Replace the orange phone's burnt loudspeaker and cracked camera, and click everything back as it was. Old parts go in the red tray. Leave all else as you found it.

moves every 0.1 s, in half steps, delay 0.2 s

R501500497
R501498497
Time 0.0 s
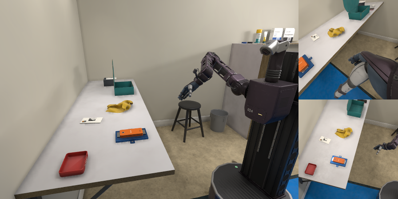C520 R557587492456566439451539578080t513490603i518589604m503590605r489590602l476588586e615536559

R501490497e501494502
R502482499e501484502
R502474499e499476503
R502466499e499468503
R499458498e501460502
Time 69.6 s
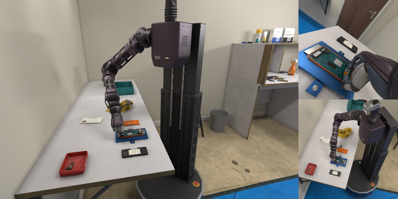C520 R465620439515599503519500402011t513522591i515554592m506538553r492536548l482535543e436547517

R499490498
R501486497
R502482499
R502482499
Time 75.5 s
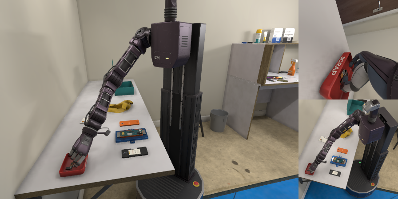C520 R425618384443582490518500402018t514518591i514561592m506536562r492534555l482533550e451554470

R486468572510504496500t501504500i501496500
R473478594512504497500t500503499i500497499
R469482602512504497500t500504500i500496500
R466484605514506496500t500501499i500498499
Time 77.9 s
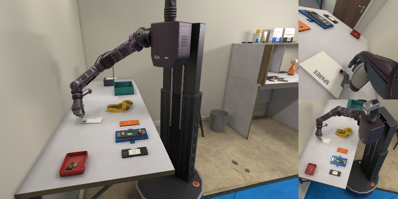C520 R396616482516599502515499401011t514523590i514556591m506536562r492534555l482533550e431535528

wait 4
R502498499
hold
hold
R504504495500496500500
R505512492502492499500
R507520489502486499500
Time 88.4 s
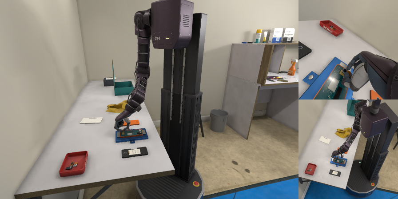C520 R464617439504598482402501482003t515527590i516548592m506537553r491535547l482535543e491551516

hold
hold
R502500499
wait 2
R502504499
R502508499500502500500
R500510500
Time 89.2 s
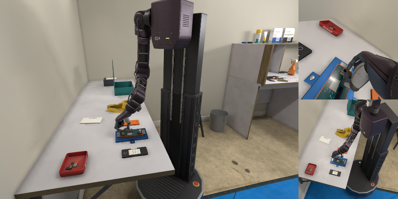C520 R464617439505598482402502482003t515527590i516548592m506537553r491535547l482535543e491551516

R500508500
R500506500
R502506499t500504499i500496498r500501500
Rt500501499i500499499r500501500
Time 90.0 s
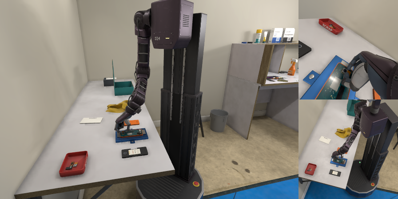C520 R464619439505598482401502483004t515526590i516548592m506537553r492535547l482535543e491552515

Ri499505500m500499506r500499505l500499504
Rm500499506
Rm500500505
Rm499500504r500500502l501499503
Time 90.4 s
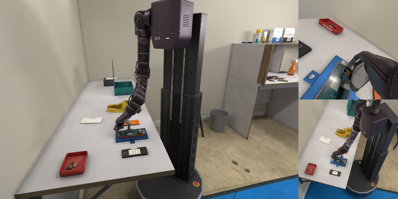C520 R464619439505598482401502483010t515523590i515555592m506536557r492534550l482534545e491552515

Rr500500502
R501496497
R502492499r500500502l500500501
R504490502r500500502l500500501
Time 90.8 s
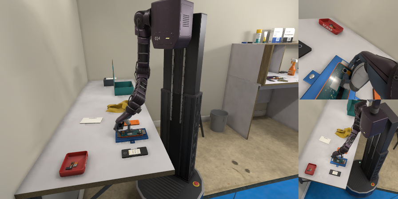C520 R464619439505598482401502483010t515523590i515556592m505536562r492534553l482533549e491552515

R508488505
R509488504
R512490504
hold
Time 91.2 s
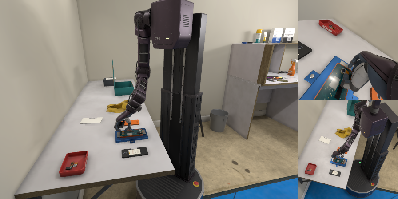C520 R465617440505598482401502483010t515523590i515556592m505536562r492534555l482532550e492551516

R504498500
hold
hold
hold
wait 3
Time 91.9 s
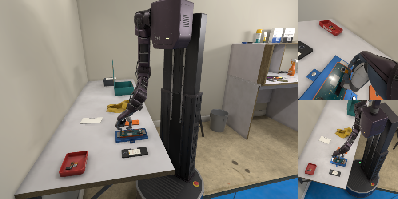C520 R466616441505598482401502483010t515523590i515556592m505536562r492534555l482532550e493551517

R507506496505498490500
R512510493509496480500
R512510493508496483500
R507510496505498490500
R503510498
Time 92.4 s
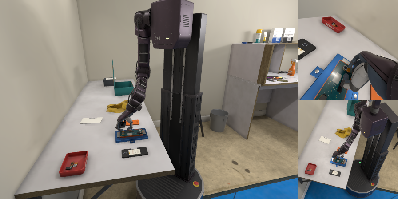C520 R468617440513598485402510482010t515523590i515556592m505536562r492534555l482532550e492551516

R502510499
R502510499
R502512499
R503512501
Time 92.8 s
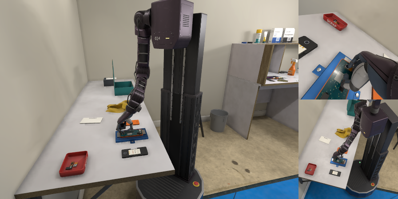C520 R469619440516598487403513482010t515523590i515555591m505536562r492534555l482532550e491552515

R504514500
R504516500
R506516501i499502503
R507516500i499503504
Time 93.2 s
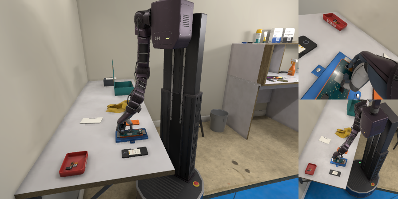C520 R468620440515598486402512482009t515523590i515554589m505536562r492534555l482532550e491552514

Ri499503505
Ri499504506
Ri498504506
Ri498505507
R507514500
R507512500i498506507
R506510501
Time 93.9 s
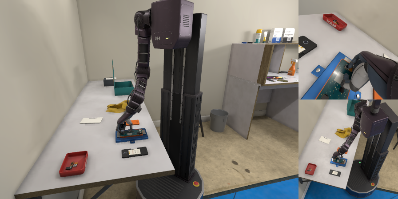C520 R468620440514598486402512482009t515523590i515553589m505536562r492534555l482532550e491552514

R506508501i498506506
R504506500
R504502500e492500502
R503494501i499506503
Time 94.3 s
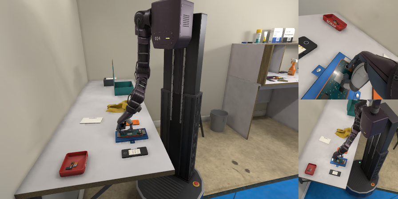C520 R468619440515598486402512482010t515523590i514555592m505536562r492534555l482532550e491552514

R502486499t499496500i498510501
R503478493500494500500t497488500i498519498
R506472487500486500500i499510496
R509480480498474501500t499492500i500503496
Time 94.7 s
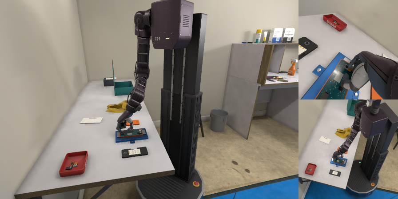C520 R469617440516598487403513482013t515522590i513561596m505536562r492534555l482532550e490552515

R508492471497466502500i501497498
R510500466497460502500
R511500465497460502500i500498500
R512500467496460500500
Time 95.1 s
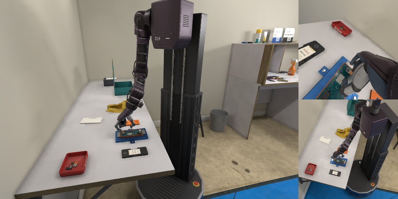C520 R470613436517598488407512466028t513511591i513569592m505536562r492534555l482532550e487551516

R512500467496460500500
R511502468497462502500
R512502469498462501500e457492480
R512502469498460501500e455490476
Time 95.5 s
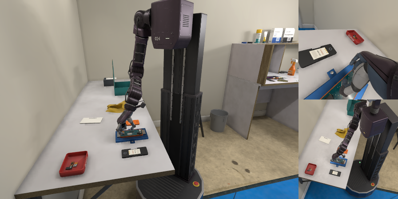C520 R472613429519598491420510441028t513511591i513567592m505536562r492534555l482532550e480550513

R511500468497460502500e458488474
R512500467496460500500
R512500467496460500500
R512500467497462502500
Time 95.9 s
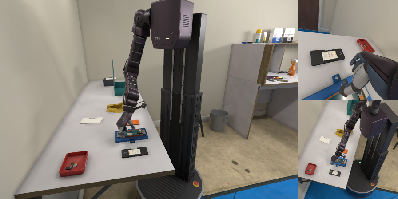C520 R474614423519598495440507421028t513511591i513567592m505536562r492534555l482532550e472549509

R511500468497462502500
R512500467497460502500
R512500467498460501500
R512500467498460501500
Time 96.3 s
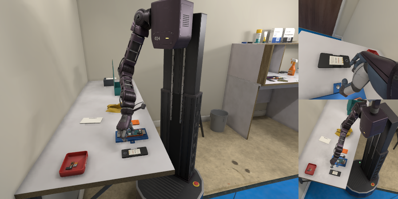C520 R477614417519598497464505407028t513511591i513567592m505536562r492534555l482532550e464546501

R512500467496462500500
R513500468496462500500
R513502468498462501500
R511504472498466501500
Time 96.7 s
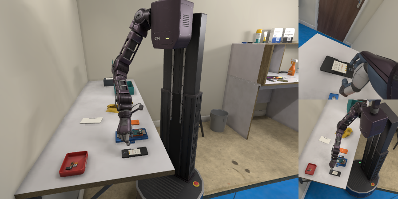C520 R479614410518598501492502400028t513511591i513567592m505536562r492534555l482532550e457541491

R510508478498472501500
R506512487498484501500
R503514493
R502512499
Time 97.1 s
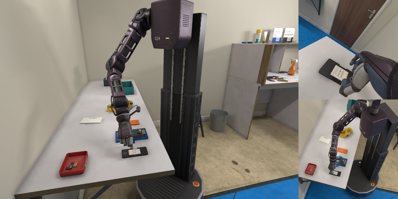C520 R481615405517598503516500401028t513511591i513567592m505536562r492534555l482532550e453535479

R503508501
hold
hold
hold
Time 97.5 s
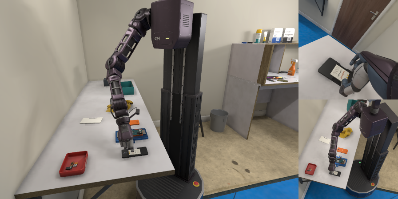C520 R481617404517599503519500402028t513511591i513567592m505536562r492534555l482532550e454535476

hold
hold
R504500502
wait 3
R507506500
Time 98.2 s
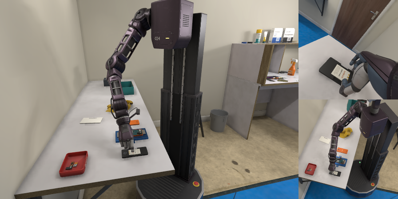C520 R481618404517599503518500402028t513511591i513567592m505536562r492534555l482532550e454535477

R511514503500498500500
R515522502
R514524501
R511522503
R506514501
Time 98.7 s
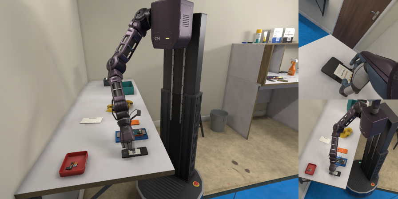C520 R483620404517599503519500402028t513511591i513567592m505536562r492534555l482532550e456536475

R502510499
R502508499
hold
hold
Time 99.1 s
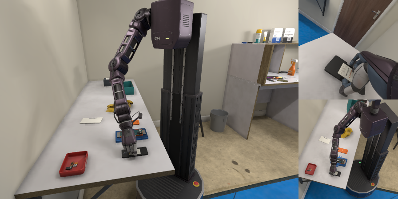C520 R484624405517598503519500402028t513511591i513567592m505536562r492534555l482532550e459536473

hold
Rt501505500i501495500
hold
Ri501495500
Ri500495500
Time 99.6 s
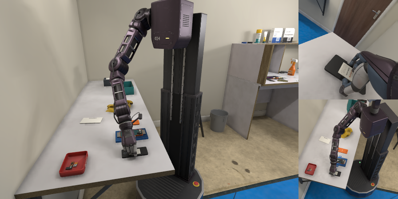C520 R484624405517598503519500402025t513513591i513565592m505536562r492534555l482532550e459536473

Rt500502500i500495500
Ri500495500
Rt499499500i500498499
R500500500t500502499i501496498m501500499r500500499l500501499
Rm501500497r500500497l500500498
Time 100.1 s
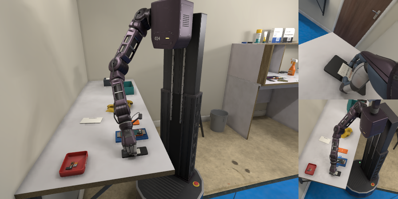C520 R484624405517598503519500402019t514516591i514560592m505536562r492534555l482532550e459536473

Rt501505499i501495499
Rt500505499m500500497l501500498
Ri501493498m500500497r500500498l501501498
Rt500506498i501492498r500500498
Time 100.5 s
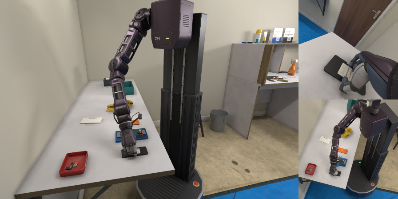C520 R484624405517599503519500402019t514516591i514560592m506536560r492534553l482533548e459536473

hold
R503498501t500507498i501492497m500500497r500500498l500500498
R503494501
R503486501
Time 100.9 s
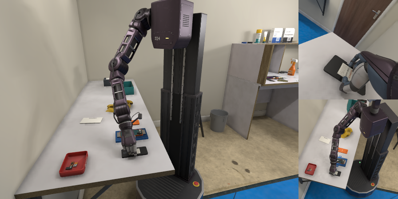C520 R484624405517599503519500402019t514516591i514560592m506536557r492534551l483534546e459536473

R502476499m500501498r500501498l500501498
R503468498
R502466499
R503472501e480492510
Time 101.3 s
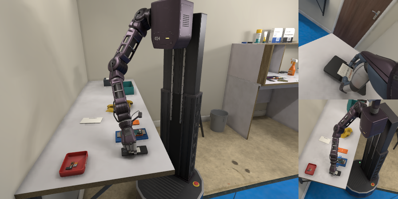C520 R484621405517599503519500402019t514516591i514560592m506537554r492534549l482534544e458536475

R503482501r499501499e484494505
Re494496501
R502498499
hold
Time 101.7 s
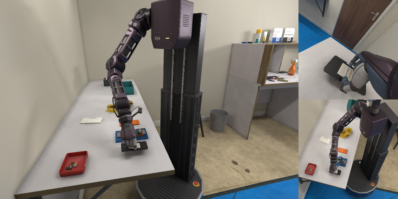C520 R484616405517599503519500402019t514516591i514560592m506537553r492535548l482535543e454535478

hold
R499492514
R494486532
R487486559496500498500
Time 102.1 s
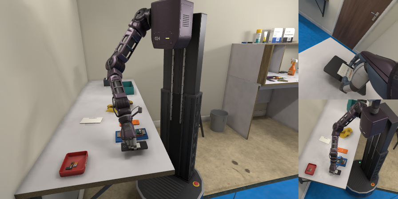C520 R484616405517599503519500402019t514516591i514560592m506537553r491535547l482535543e454535478

R485490582491500496500
R481496596488500496500
R481500596488500496500
R482504593488500496500
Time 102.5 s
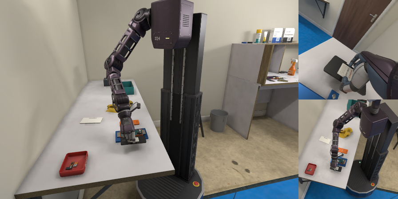C520 R482613415518598501519497402019t514516591i514560592m506537553r491535547l482535543e449536491

R482506586488498496500
R488510564491498496500
R494512539495500496500
R499512517
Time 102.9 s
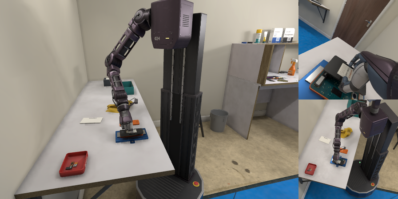C520 R477614434521597492519488403019t514516591i514560592m506537553r491535547l482535543e445534510

R500508504500500500500
R501504497
hold
hold
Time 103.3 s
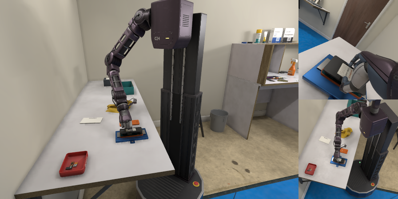C520 R477616440522597489519485403019t514516591i514560592m506537553r491535547l482535543e444533512

hold
R503504501
R503508501498502501500
R503510501
R502508499
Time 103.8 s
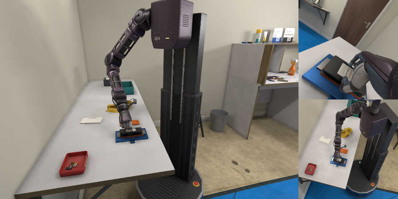C520 R476616440522597489519485403019t514516591i514560592m506537553r491535547l482535543e444533512

R503506498502500499500
R504504500501498497500
R504502502
R500502504
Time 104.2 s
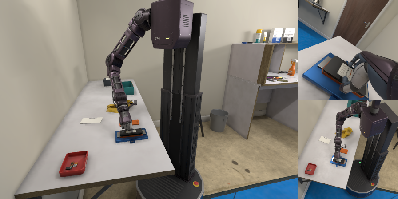C520 R477618440522597489518485403019t514516591i514560592m506537553r491535547l482535543e445534512

R501502506
R500502504
R500502504
hold
